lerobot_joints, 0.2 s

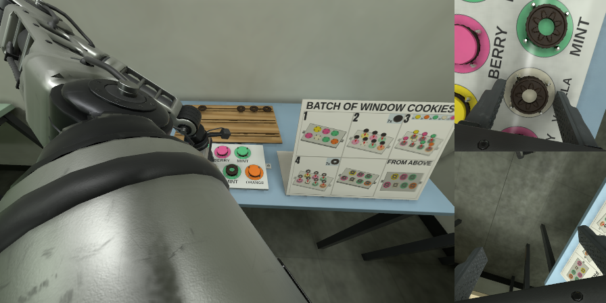R joints 111 42 -66 115 -56 115 -95, 305 -153 400, 0 0 -100, 0 100 0, 110. L joints 55 108 -102 137 -120 41 3, 205 366 34, 16 -11 -98, -58 -82 0, 58. Torso joints 481. Base. Head 57 50. Camera 82 65 499, 35 54 -77, 84 -54 0
{"right_j1.pos": 111.3, "right_j2.pos": 41.6, "right_j3.pos": -66.3, "right_j4.pos": 115.3, "right_j5.pos": -56.4, "right_j6.pos": 115.0, "right_j7.pos": -95.2, "right_grip.pos": 100, "left_j1.pos": 55.2, "left_j2.pos": 108.2, "left_j3.pos": -102.3, "left_j4.pos": 136.8, "left_j5.pos": -120.3, "left_j6.pos": 41.1, "left_j7.pos": 2.9, "left_grip.pos": 53, "t1.pos": 480.6, "forward.pos": 0.0, "left.pos": 0.0, "turn_left.pos": 0.0, "pan.pos": 57.0, "tilt.pos": 50.0}

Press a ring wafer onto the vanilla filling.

{"right_j1.pos": 111.4, "right_j2.pos": 41.7, "right_j3.pos": -66.2, "right_j4.pos": 115.3, "right_j5.pos": -56.4, "right_j6.pos": 115.0, "right_j7.pos": -95.2, "right_grip.pos": 100, "left_j1.pos": 55.2, "left_j2.pos": 108.1, "left_j3.pos": -102.4, "left_j4.pos": 136.8, "left_j5.pos": -120.4, "left_j6.pos": 41.1, "left_j7.pos": 2.9, "left_grip.pos": 53, "t1.pos": 480.6, "forward.pos": 0.1, "left.pos": 0.0, "turn_left.pos": 0.0, "pan.pos": 57.0, "tilt.pos": 49.9}
